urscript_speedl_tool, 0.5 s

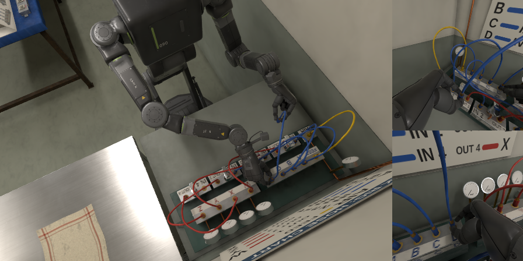R 223 942 173, 68 72 -17, -16 -8 -98, 4, tips 19 36 122, 15 66 126, 6 45 62, -10 44 56, -22 42 51. L 280 882 396, -20 72 -67, -96 0 28, 3, tips 13 -32 124, 16 -55 126, 6 -45 63, -10 -43 56, -22 -42 51. Base. Camera 1076, -6 93 37, 100 7 0

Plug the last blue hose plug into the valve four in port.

speedl(in_tool([0.001, -0.076, -0.149, 0.00, 0.00, 0.00]), a=5) # right
rq_move(221) # right
set_thumb([-0.003, -0.008, 0.003]) # right
set_index([-0.002, -0.001, 0.001]) # right
set_middle([0.000, -0.003, 0.014]) # right
set_ring([0.000, -0.004, 0.014]) # right
set_little([0.002, -0.008, 0.013]) # right
speedl(in_tool([0.001, 0.001, 0.000, 0.00, 0.00, 0.00]), a=5) # left
rq_move(255) # left
set_thumb([0.003, 0.000, 0.000]) # left
set_index([0.000, 0.000, 0.000]) # left
set_middle([0.000, 0.000, 0.000]) # left
set_ring([0.000, 0.000, 0.000]) # left
set_little([0.000, 0.000, 0.000]) # left
set_base([0.000, 0.000, 0.000])
